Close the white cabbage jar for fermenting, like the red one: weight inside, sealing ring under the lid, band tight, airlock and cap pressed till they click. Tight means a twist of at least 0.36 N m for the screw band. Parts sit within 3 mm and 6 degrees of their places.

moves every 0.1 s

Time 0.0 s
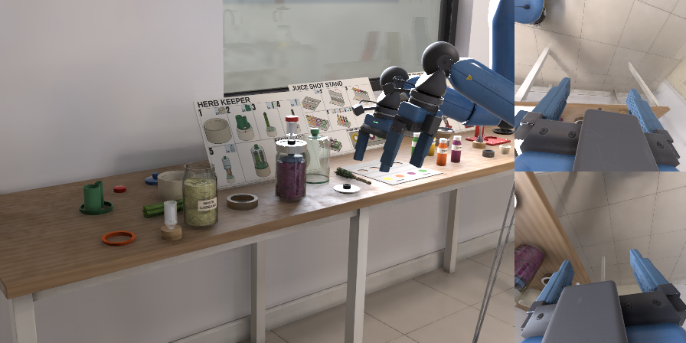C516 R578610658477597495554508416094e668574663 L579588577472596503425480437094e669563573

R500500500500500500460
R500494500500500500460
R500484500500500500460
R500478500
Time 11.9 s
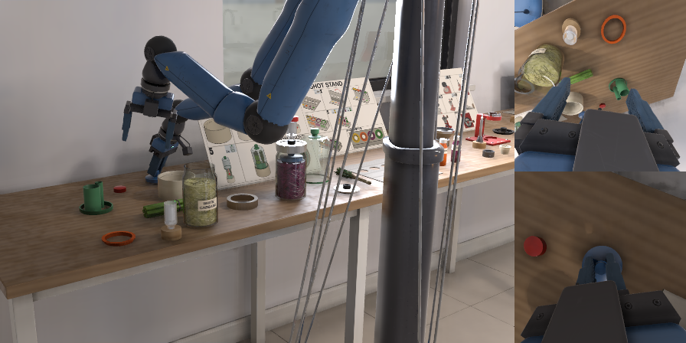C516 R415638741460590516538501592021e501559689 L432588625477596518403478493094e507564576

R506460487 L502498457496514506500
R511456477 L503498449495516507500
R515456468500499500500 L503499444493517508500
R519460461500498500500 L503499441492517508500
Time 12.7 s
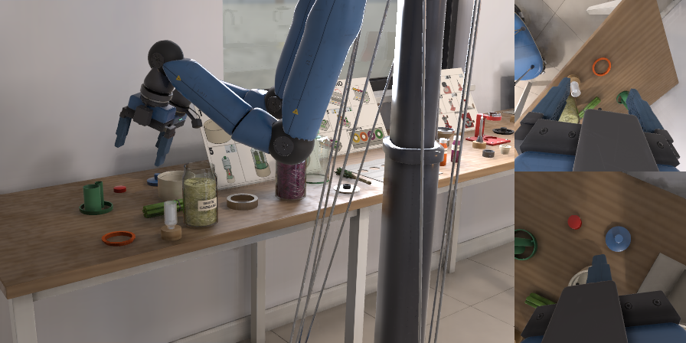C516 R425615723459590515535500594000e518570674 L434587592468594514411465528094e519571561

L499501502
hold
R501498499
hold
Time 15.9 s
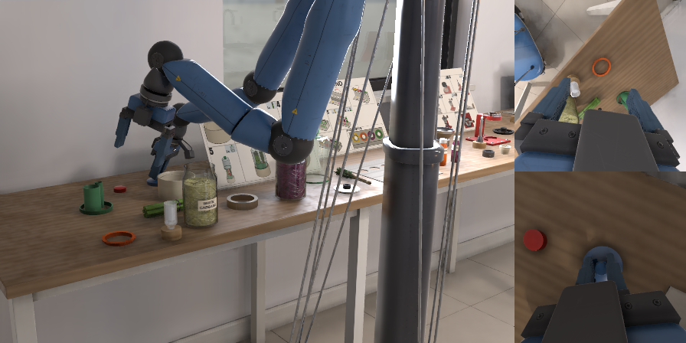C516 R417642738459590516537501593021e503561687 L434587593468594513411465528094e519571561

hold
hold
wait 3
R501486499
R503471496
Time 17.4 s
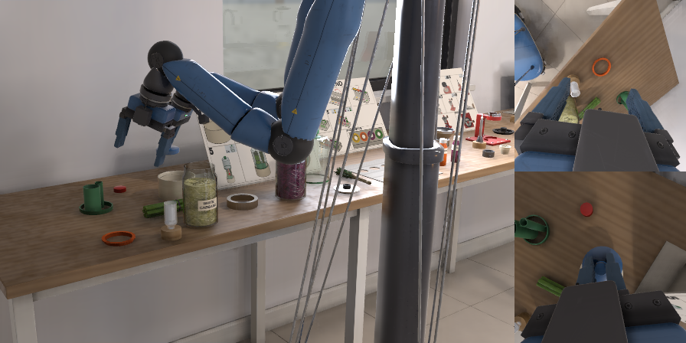C516 R432608709458590514531500595021e527573668 L434587593468594513411466528094e519571561

R524477449500492500500
R524480448499492500500
R525482446499491500500
R525484446500489500500
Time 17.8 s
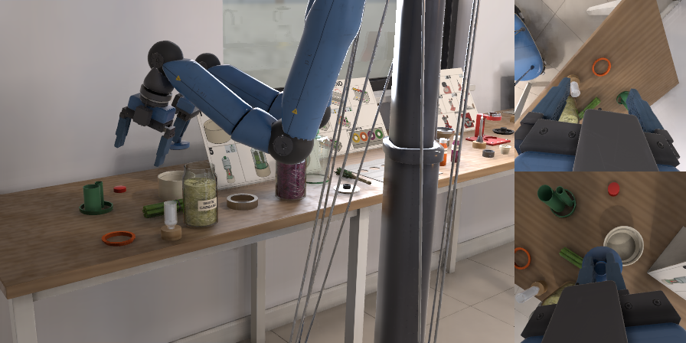C516 R442599686456590508519500598021e540574661 L434587593468594513411465528094e519571561

R525486446500488500500
R525487445499487500500
R526490444499486500500
R525494446499485500500
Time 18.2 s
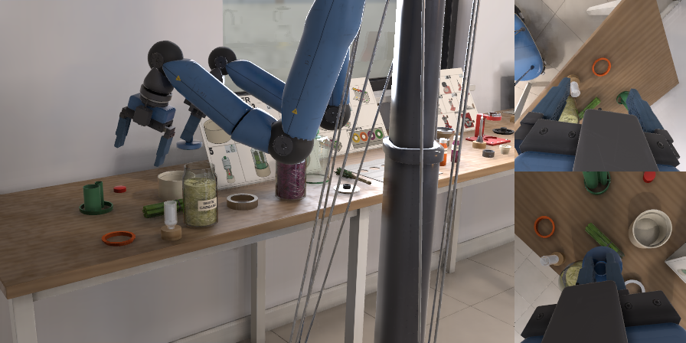C516 R454594663456590500501500600021e552574660 L434587593468594513411465528094e519571561

R521500455500486500500
R515506467500489500500
R508505482
R503502494499498500500
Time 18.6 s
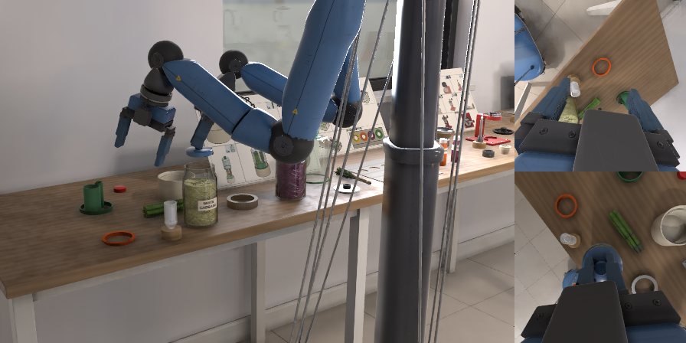C516 R460595648456590494485500599021e559573663 L434587593468594513411465528094e519571561

hold
hold
R500508498
R500517496
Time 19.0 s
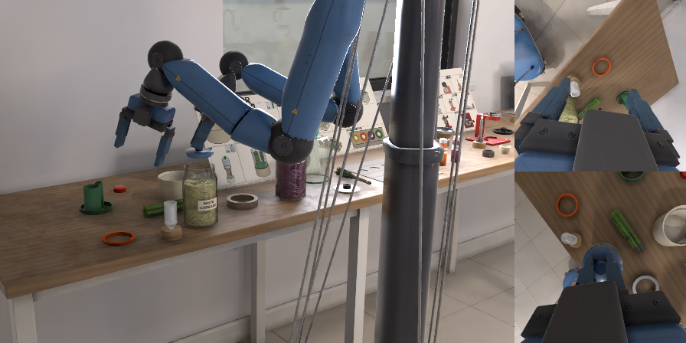C516 R461597648456590493485500599021e560573663 L434587593468594513411465528094e519571561

R500518497500500500500
R500517499
R500521500
R501524501
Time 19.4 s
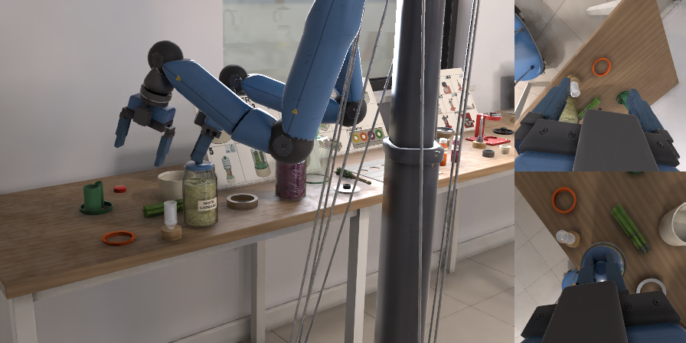C516 R460605647456590493485500599021e562572663 L434587593468594513411465528094e519571561

R501520500
R501514500
R500508500
R500505500500500500510
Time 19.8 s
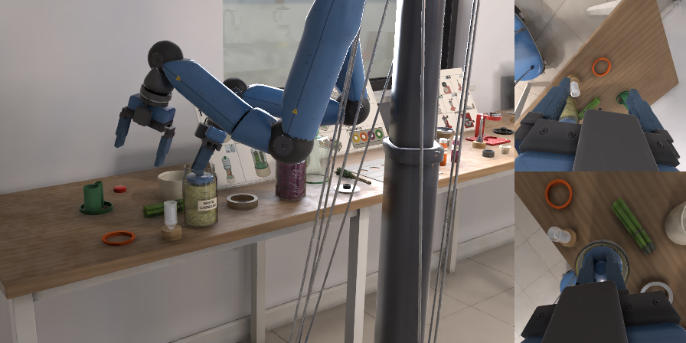C516 R460613647456590493485500599021e564572664 L434587593468594513411465528094e519571561

R500502500500500500506
hold
hold
hold
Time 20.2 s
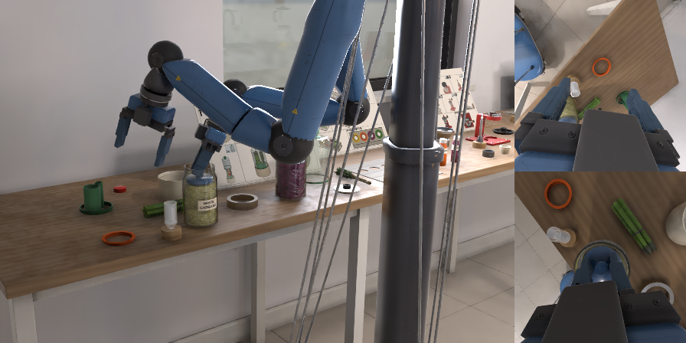C516 R460613647456590493485500599027e564572664 L434587593468594514411465528094e519571561

hold
hold
hold
R500488500
R499477499
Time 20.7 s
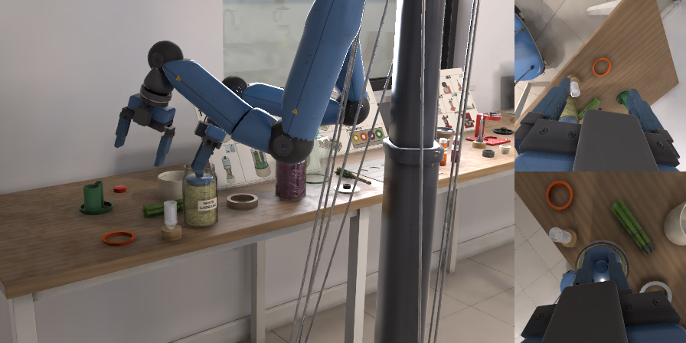C516 R460610647456590493485500599027e564572664 L434587593468594513411465528094e519571561

R494472497500497500500
R485473493500493499500
R469482486500489499500
R454492479500485500500
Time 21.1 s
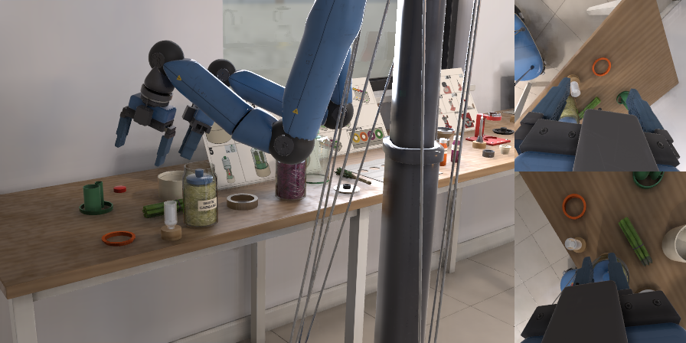C516 R451600642458590487472500596027e553574662 L434587593468594513411465528094e519571561

R448501477499483500500
R447507477499483500500
R449513477499484501500
R452519477499484502500
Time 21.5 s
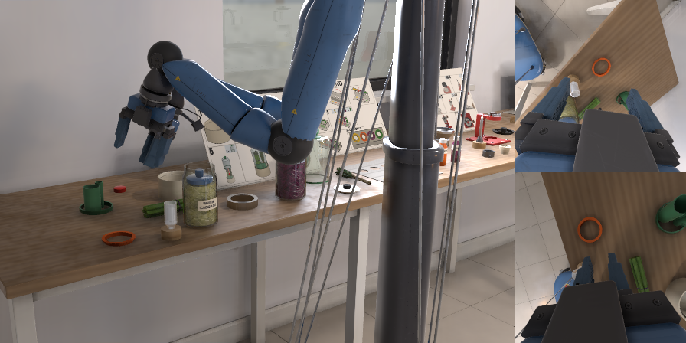C516 R428605632462589476449501586027e529573658 L434587593468594513411465528094e519571561

R456526479499484502500
R460533481498485502500
R468542485498486503500
R476546489499487503500
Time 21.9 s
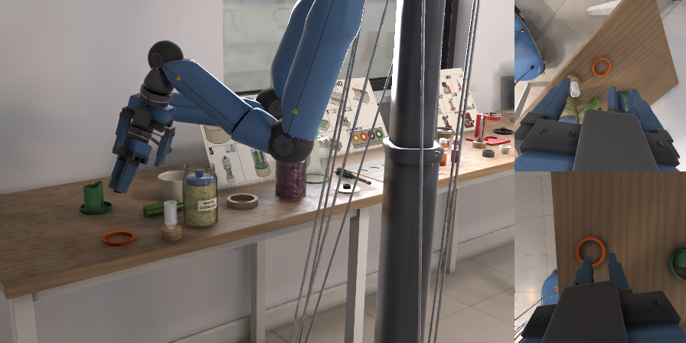C516 R412621624466588466431501572027e512569656 L434587593468594513411465528094e519571561

R487541494499489503500
R495532497499492502500
R500519500499496502500
R501506501
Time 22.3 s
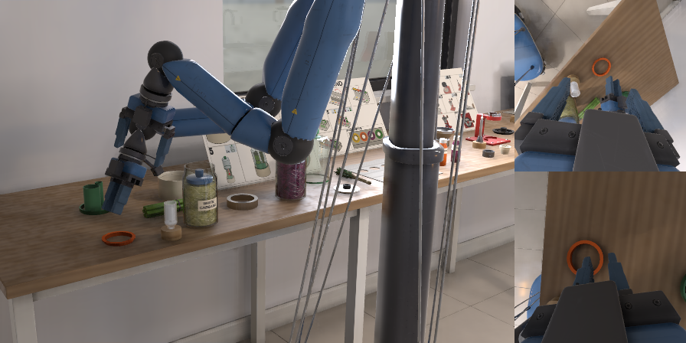C516 R409632623468586462424500565027e506567655 L434587593468594513411465528094e519571561

hold
hold
R499509498
R497517495500500499500
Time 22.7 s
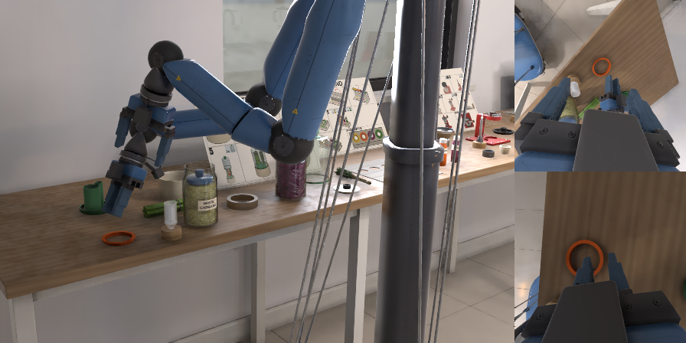C516 R409635622468587462424500565027e505566655 L434587593468594513411465528094e519571561

R495522493
R493523492
R495519493
R497512496
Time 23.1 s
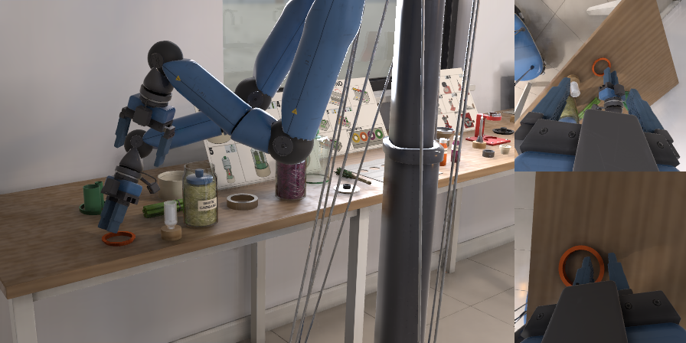C516 R406644619468587461424501565027e498563653 L434587593468594513411465528094e519571561

R498506498
R499502499
hold
hold
R501500500501500500473
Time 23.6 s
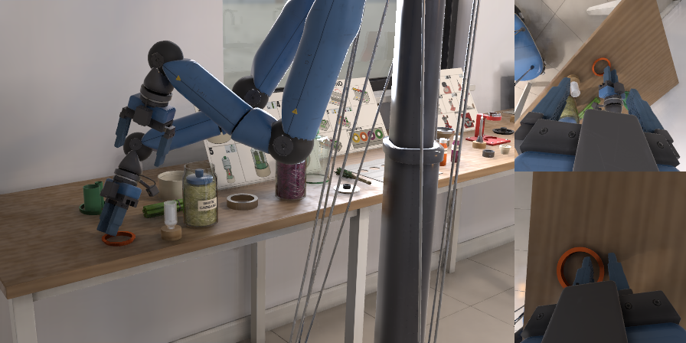C516 R406645619468587462424501565027e497562653 L434587593468594513411465528094e519571561

R501501500
hold
hold
hold
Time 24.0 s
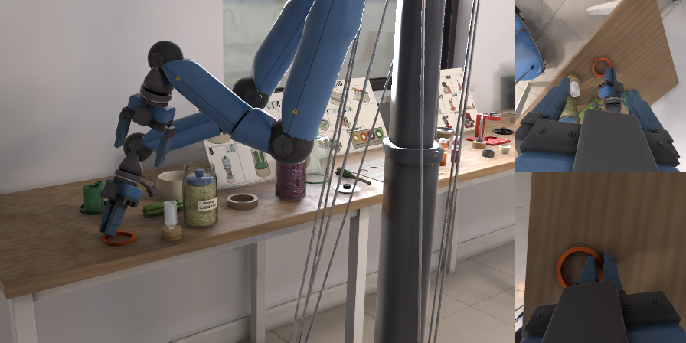C516 R406645619468587462424500565007e497562653 L434587593468594514411465528094e519571561

hold
hold
hold
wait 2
R500485500500502500500
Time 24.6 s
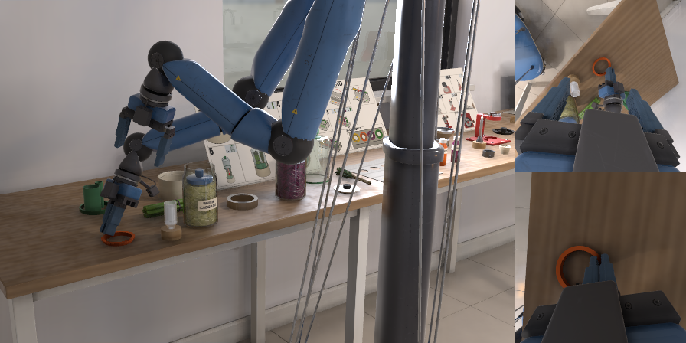C516 R406644619468587462424500565006e497562653 L434587593468594514411465528094e519571561

R501469501500504500500
R505456504500506500500
R509448507500508499500
R516446511500509499500
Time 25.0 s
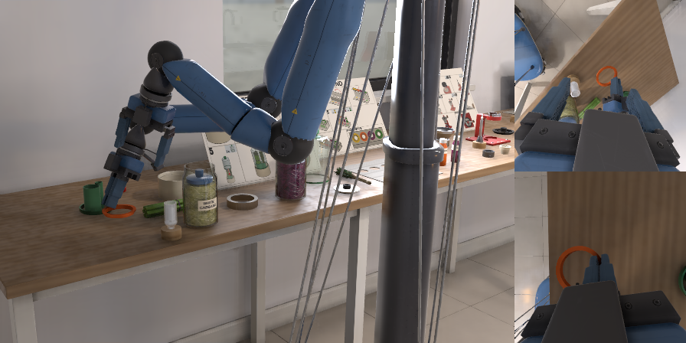C516 R408624621465587466431500572006e506567654 L434587593468594514411465528094e519571561

R523448516500510499500
R530453521500512500500
R536458525501512500500
R542466528500513499500
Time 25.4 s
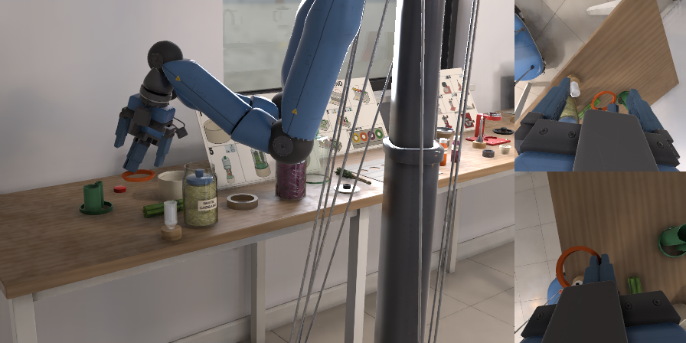C516 R422604631459587473445500583006e521572657 L434587593468594514411465528094e519571561

R545473530500514499500
R548480533500515500500
R550487534500515500500
R550494535500516500500
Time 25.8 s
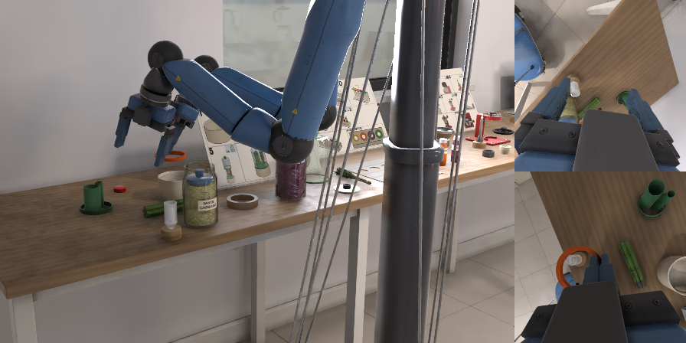C516 R443597645454587482465500594006e542575660 L434587593468594514411465528094e519571561

R549501534500517500500
R540509527500515500500
R528514519500511500500
R515511511501506500500
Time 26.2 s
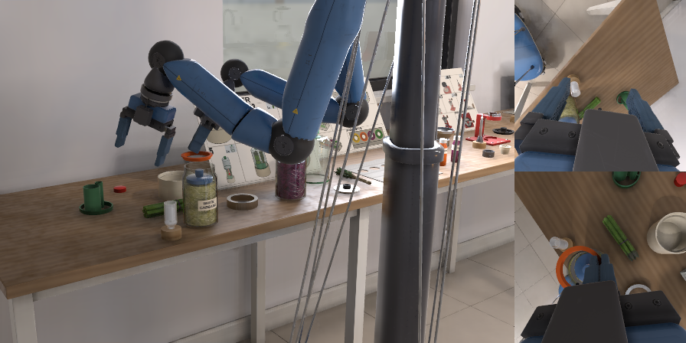C516 R459600656451587491483500599006e563572660 L434587593468594514411465528094e519571561

hold
R500501500500501500500
hold
hold
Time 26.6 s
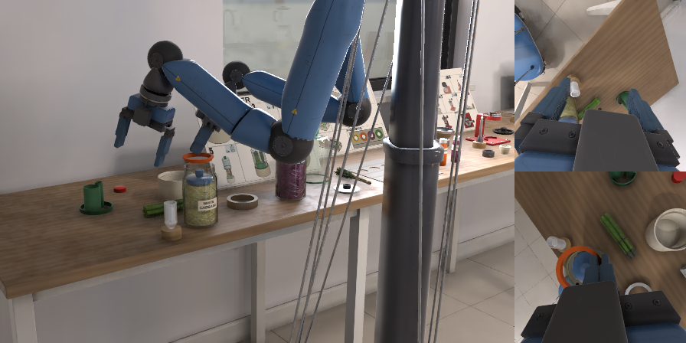C516 R459601656451587492485500599006e565572660 L434587593468594514411465528094e519571561

R502504501
R504508502
R503510501
R500509500
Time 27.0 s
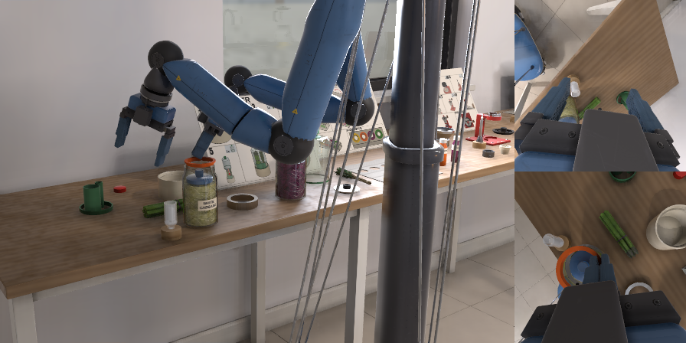C516 R460604657451587492485500599006e566571660 L434587593468594514411465528094e519571561

R499507500
R500505500500500500510
R501503500500500500508
hold
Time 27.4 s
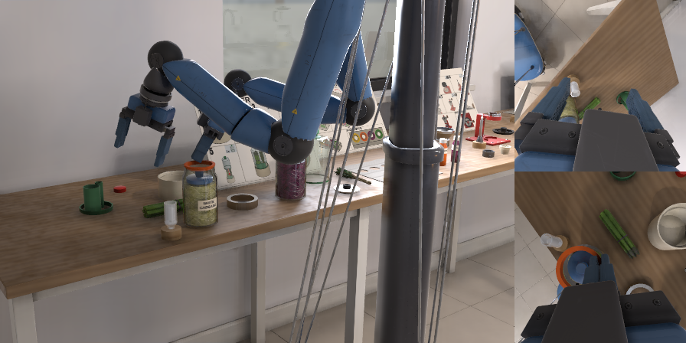C516 R460606657451587492485500599006e567571660 L434587593468594514411465528094e519571561

hold
hold
hold
hold
hold
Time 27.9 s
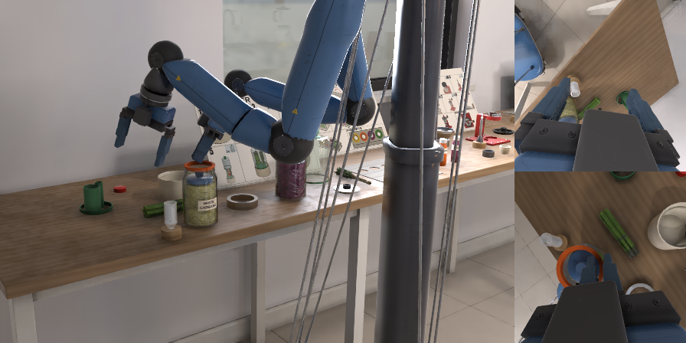C516 R460606657451587492485500599014e567571660 L434587593468594513411465528094e519571561

R504487500
R512476501500500500531
R531479501
R547490501
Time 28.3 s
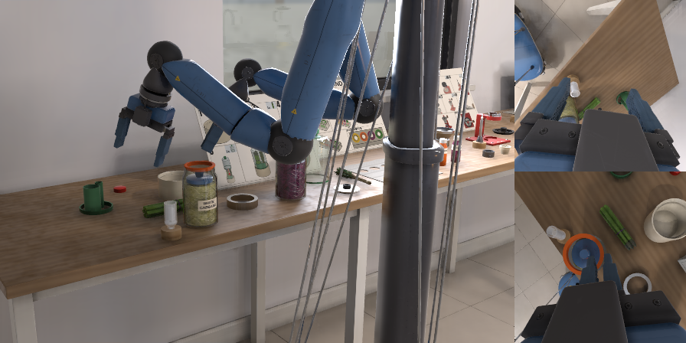C516 R469599657451587492485500599016e572569659 L434587593468594514411466528094e519571561

R543505501
R528516501
R513513501
R503505500
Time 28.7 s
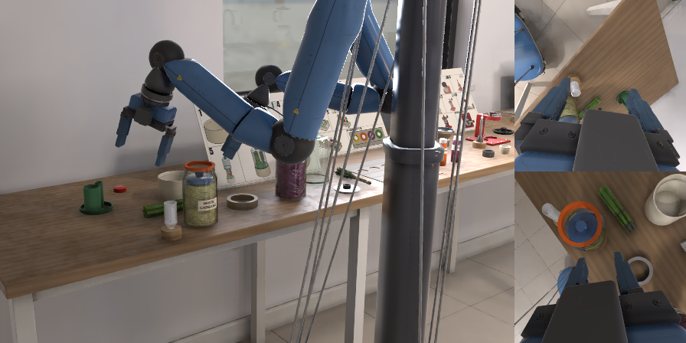C516 R480603657451587492485500599045e588563658 L435587593468594514411465528094e519571561

R499501500
hold
hold
B499501495
